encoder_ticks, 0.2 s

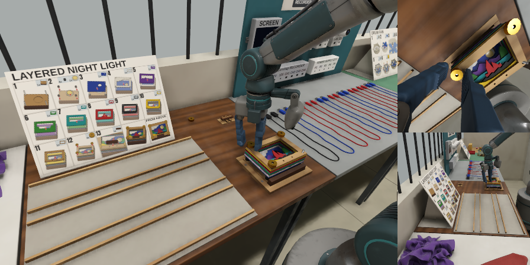R joints -17 10 121 -5 56 -120, 404 93 85, -11 -11 -99, -64 -75 15, 33. Torso joints 30. Base. Camera -65 399 503, 78 -21 -59, -22 -97 5
1857,2161,3430,1989,2690,687,33,30,0,0,2048

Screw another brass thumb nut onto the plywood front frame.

1840,2150,3444,1941,2655,389,33,30,0,0,2048
